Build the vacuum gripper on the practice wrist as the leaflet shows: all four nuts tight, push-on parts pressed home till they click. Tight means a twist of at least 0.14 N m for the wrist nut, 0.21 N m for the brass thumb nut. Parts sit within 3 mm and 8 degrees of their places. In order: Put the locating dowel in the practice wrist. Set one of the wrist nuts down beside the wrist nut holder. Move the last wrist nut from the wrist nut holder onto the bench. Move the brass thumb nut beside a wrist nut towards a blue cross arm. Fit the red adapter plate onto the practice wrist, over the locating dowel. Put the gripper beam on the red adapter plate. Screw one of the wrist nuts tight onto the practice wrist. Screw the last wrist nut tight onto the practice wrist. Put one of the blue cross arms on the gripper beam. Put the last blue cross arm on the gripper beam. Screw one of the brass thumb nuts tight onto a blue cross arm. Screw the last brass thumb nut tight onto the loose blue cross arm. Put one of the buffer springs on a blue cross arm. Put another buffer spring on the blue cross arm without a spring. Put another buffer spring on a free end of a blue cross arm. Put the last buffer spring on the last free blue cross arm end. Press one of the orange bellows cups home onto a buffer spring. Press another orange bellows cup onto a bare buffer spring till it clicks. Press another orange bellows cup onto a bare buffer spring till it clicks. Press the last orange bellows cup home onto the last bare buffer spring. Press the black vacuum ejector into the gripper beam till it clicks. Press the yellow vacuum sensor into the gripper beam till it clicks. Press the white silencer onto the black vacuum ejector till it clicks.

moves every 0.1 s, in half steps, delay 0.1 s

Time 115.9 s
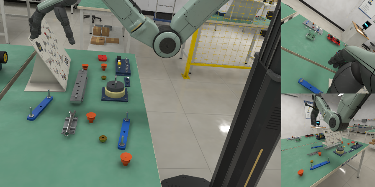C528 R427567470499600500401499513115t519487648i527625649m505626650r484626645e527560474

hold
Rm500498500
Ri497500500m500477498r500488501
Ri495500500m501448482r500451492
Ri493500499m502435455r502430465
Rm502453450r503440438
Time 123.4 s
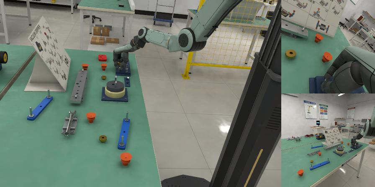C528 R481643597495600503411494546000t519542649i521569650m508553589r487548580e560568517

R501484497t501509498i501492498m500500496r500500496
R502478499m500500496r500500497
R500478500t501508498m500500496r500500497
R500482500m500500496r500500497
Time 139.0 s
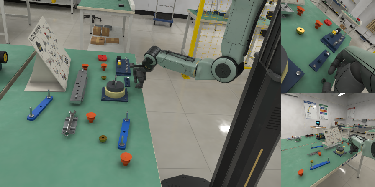C528 R510648557498600504473495596012t522534629i524578630m508552589r487549579e590579475

R520472502
R510486501
hold
hold
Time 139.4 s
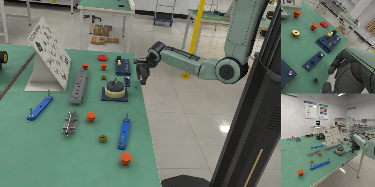C528 R513643557498600505473494596012t522535629i524578630m508552589r487549579e593579472

hold
R490500515499482503500
R481500530499466505500
R478498537498462508500
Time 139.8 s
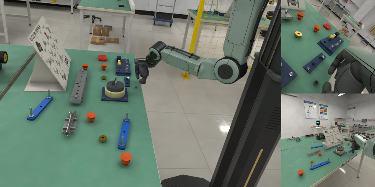C528 R511644559497600505464494593012t522535629i524578630m508552589r487549579e592579473

R479498536498462508500
R478496534501462509500
R478496534499462510500
R479498536498462508500
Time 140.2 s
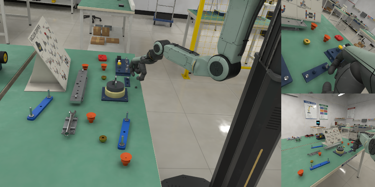C528 R506643567490600501439493579012t522535629i524578630m508552589r487549579e587579477

R479498536497462507500
R476498538495460508500
R474496542495456508500
R475496540495456508500
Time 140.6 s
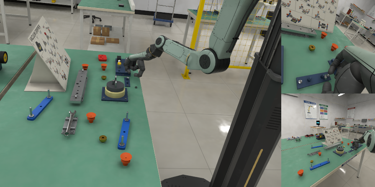C528 R499643576485599494416491553012t522535629i524578630m508552589r487549579e577577494

R478496537494462506500
R484496528496472505500
R492498514499486503500
R498500501500496500500
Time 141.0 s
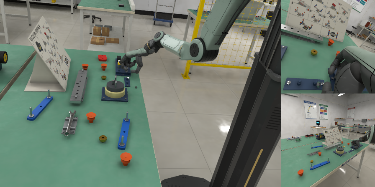C528 R496643582484598488407489534012t522535629i524578630m508552589r487549579e572574507

R501498497
hold
R499504498
R498514492
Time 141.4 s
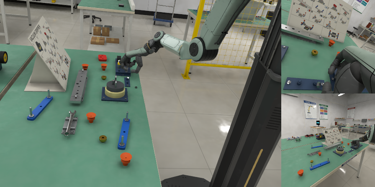C528 R496643581484598488407489534012t522535629i524578630m508552589r487549579e572574507

R496518486500498500500
R496518486
R498518489501498502500
R499522494
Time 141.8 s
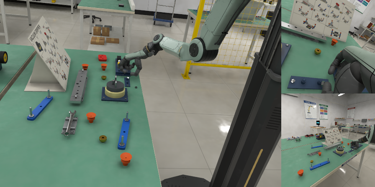C528 R495647579484598488406489533012t522535629i524578630m508552589r487549579e572574506

R499526498
R500526500
R500520500
R500510500
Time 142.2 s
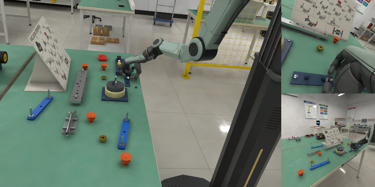C528 R495652578484598487406489532012t522535629i524578630m508552589r487549579e571573508

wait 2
Ri500499500
Rt500504500i500496500
hold
Rt500504500i500495500
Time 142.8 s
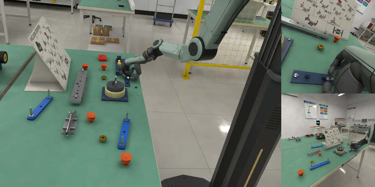C528 R495653578484598488406489533009t522536629i524576630m508552589r487549579e571573508

Ri500495500
hold
Rt500501500i500495500
Rt500502500i500495500
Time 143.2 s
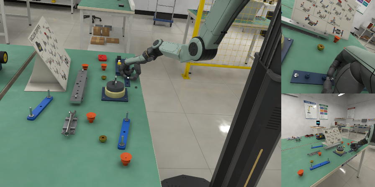C528 R495653578484598488406489533003t522539629i524571630m508552589r487549579e571573508

Rt500503500
Rt500500499i500499499
Rt501503498i501498498m500500497r500500498
Ri501497498m500500496r500500496
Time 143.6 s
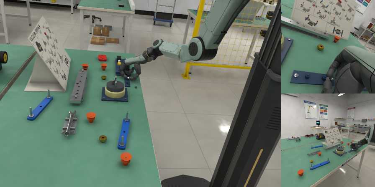C528 R495653578484598488406489533002t522539629i524569631m508552589r487549579e571573508

Rt501505498i501496498
R500494500m500500496r500500497
R500486500m500500496r500500497
R500482500m500500496r500500497
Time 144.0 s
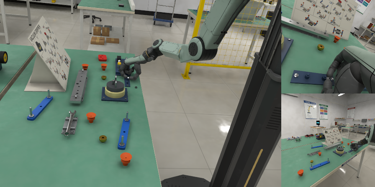C528 R495652578484598488406489533001t522541628i525568630m508553585r487549575e571573508

R500480500m500500496r500501497
R500482500m500500496r500501497
R500484500
R500490500m500501497r500501497
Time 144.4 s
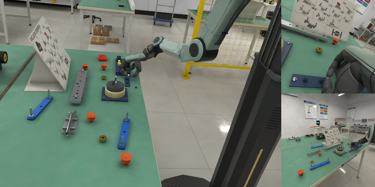C528 R495648578484598488406489533001t522541628i525568630m508553579r487550571e572574507

R500496500
hold
Rm500501499r500501499
R499498498
R484492500509494495500
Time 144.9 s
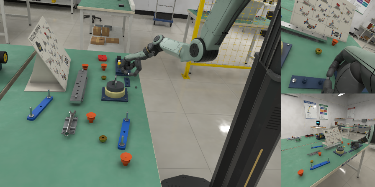C528 R495647578484598488406489533001t522541628i525568630m508554576r487551568e572574506

R467486503520488490500
R456488505529484490500
R451498504532482490500
R449502505530484491500
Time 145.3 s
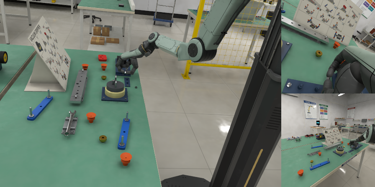C528 R489645580490599500403490524002t522541628i525568630m508554576r487552568e569574506

R450504507530484491500
R452508505531482493500
R452510505530482496500
R454510504531482498500
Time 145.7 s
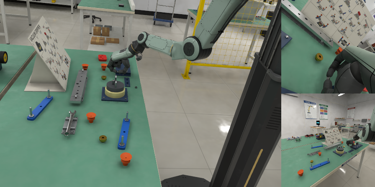C528 R478646582495597522401493508002t522541628i525568630m508554576r487552568e564573506

R454510504532482499500
R454510504532484499500
R455510506532484499500
R459510506529482501500
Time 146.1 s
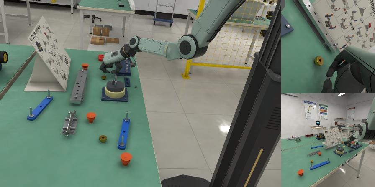C528 R467648584492590544400495493002t522541628i525568630m508554576r487552568e559571506

R463510504525484503500
R476510503516490504500
R491512501
R502514499
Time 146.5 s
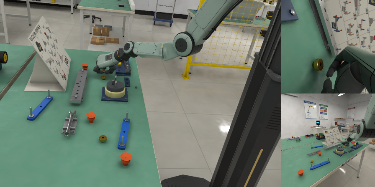C528 R459650586485580558402496481002t522541628i525568630m508554576r487552568e555569508

R502512499500500500500
R500506500
hold
R500500500
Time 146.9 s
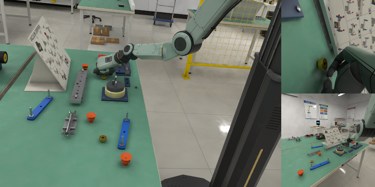C528 R459652585485580559402496481002t522541628i525568630m508554576r487552568e554569508

hold
hold
Rt500501500i500498500
Rt500499500i500501500
hold
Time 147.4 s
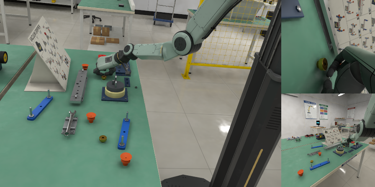C528 R459652585485580559402496481003t522540629i525569631m508554576r487552568e554569509

Ri500501499
Rt500499500i500501500
Rt500497500i500502500
Rt500493500i499508500m500499503r500499502
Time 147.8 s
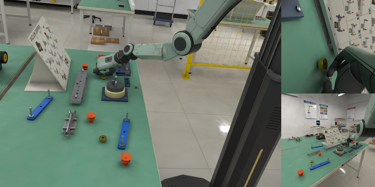C528 R459652585485580559402496481004t522539628i525570630m508554576r487552568e554569509

Rt500495500m500498508r500498506
Rt500498500m500498509r500497508
Rm500499508r500498508
R500490500m500500506r500499506
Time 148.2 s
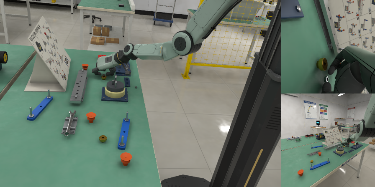C528 R459652585485580559402496481012t522534628i524578630m508552584r487549575e554569509

R500480500
R500476500
R502478499m500500501
R502486499
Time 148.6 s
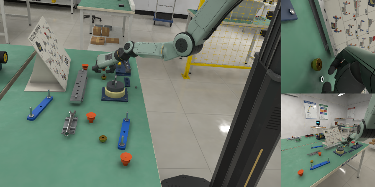C528 R459648585485580559402496481012t522534628i524578630m508552589r487548579e555570507

hold
hold
R498486501
R498472501
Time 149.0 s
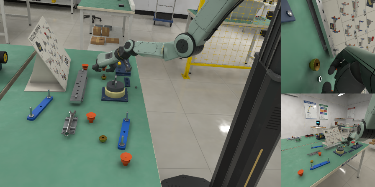C528 R459647585485580559402496481012t522534628i524578630m508552589r487548579e556570507

R500480500
R502494499
hold
hold
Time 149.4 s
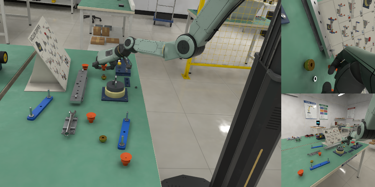C528 R459643586485580559402496481012t522534628i524578630m508552589r487548579e557571506

hold
Rt500497505i499505507m499500505
Rt500485516i500520518m498503525
Rt500470520i503536519m498528549
Rt501462514i506538510m500564552
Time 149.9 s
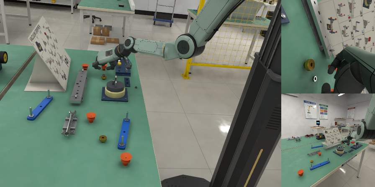C528 R459643586485580559402496481020t522530635i523586640m507551598r487548579e557571506

Rt499470504i505521502m502561533
Rt497483499i505510499m502543511
Rt497492498i503504499m501520500
hold
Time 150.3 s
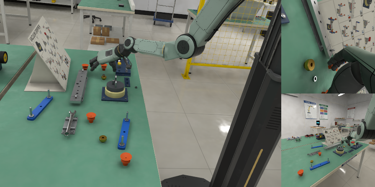C528 R459643586485580559402496481109t521491649i529622650m508616650r487548579e557571506

hold
R501496495487512498500t500507501i500495501m500495500
R503490489475522497500t500511501i500491500m500490500
R503486486467528496500t500513501i500489501m500488501
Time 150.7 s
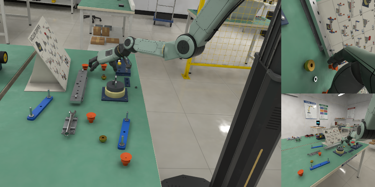C528 R460643585488582556401495485115t520489648i531624650m508624649r487548579e556571506

R507488484461532498500t500511500i500490500m500489500
R508488486461534500500t500510500i500490500m500489500
R509486488463532504500t500511500i500489500m500489500
R508488486462532507500t500511500i500490500m500489500
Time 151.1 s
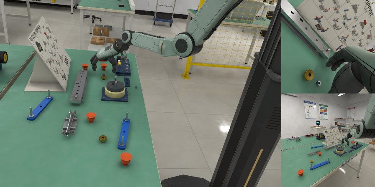C528 R461641581499594533401496510086t520504649i531609650m508609650r487548579e555570507

R508488486463532508500t500511500i500490500m500489500
R507490489470526509500t500510500i500490500m500489500
R507494491478518506500t500510500i500489500m500489500
R504498495488510503500t500508500i500495500m500495500
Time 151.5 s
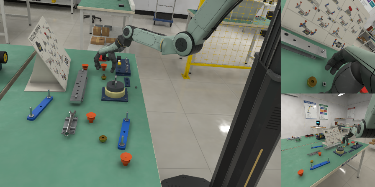C528 R463638577498600507406496533059t520518649i531596650m508595650r487548579e555569508

Rt500502500i500495500m500495500
Rt500502500i500496500
Ri500497500m500498500
R501502497t499500500i500498500
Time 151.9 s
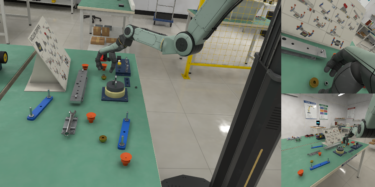C528 R464638576497600501407497538045t520524649i531588650m508587650r487548579e555569509

R497514488501500502500t500501500
R494528478
R494532478
R495530484
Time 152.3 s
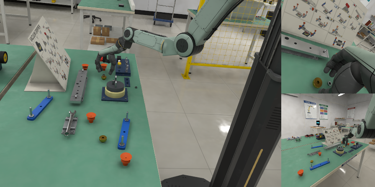C528 R463641573496600502407496538043t519525649i531587650m508587650r487548579e556570507

R498528492
R499526498
R500514500
hold
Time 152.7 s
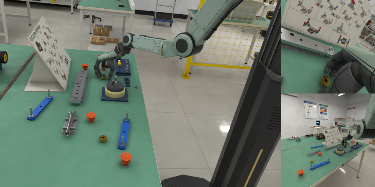C528 R462648571496600502407496538043t519525649i531586650m508587650r487548579e555570507

R502500499
hold
Rt500502500i500497500m500498500
Rt500505500i500494500m500495500
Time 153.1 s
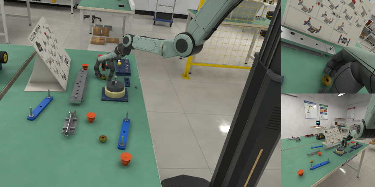C528 R462648571496600502407496538043t519525649i531586650m508587650r487548579e555570507

Rt500505500i500494500
Rt500505500i500494500m500495500
Rt500505500i500494500m500495500
Rt500505500i500494500m500495500
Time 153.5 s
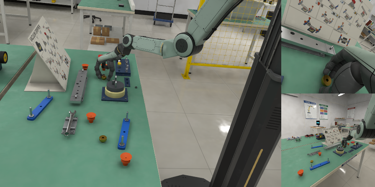C528 R462648571496600502407496538032t520530649i531580650m508582650r487548579e555570507

Rt500505500i500494500m500495500
Rt500505500i500493500m500495500
Rt500500499i500499499m500495500
Rm500498500
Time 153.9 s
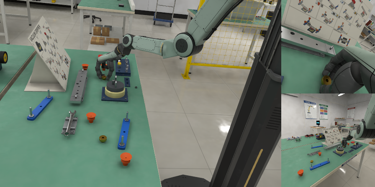C528 R462648571496600502407496538022t520534649i531574651m508576650r487548579e555570507

Rt501510498i499494498m500498499
Rt501517496i499490498m500496497r500500497
R500498500t501517496m500495497r500500496
R500492500
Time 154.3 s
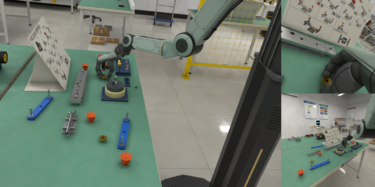C528 R462648571496600502407496538020t519535649i531573650m508574650r487548579e555570507

R498486501r500500497
Rt503515496r500500497
R500496500i498491497r500500497
Rr500501497
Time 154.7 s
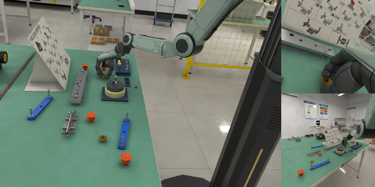C528 R462647571496600502407496538019t519536649i532573651m508574649r487548574e555570507

R500498500r500501497
R498496497
R493480485500502500500r500501497
R488466468500504500500
